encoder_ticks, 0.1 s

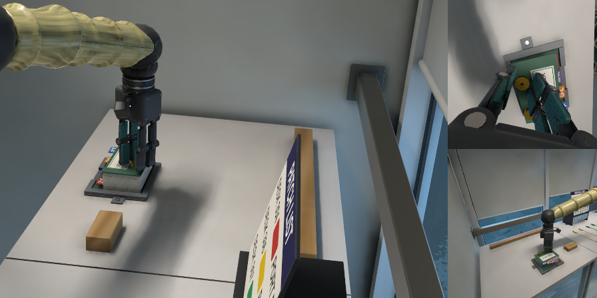R joints 129 44 60 126 -69 -75 19, 571 -137 75, 0 -1 -100, -79 61 -1, 31. Torso joints 447. Base. Camera 699 -1526 698, 3 92 -39, 100 -1 6
3513,2553,2726,3481,1264,1199,2262,31,447,0,0,2048

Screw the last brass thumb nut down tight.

3485,2566,2757,3481,1252,1180,1969,31,448,0,0,2048
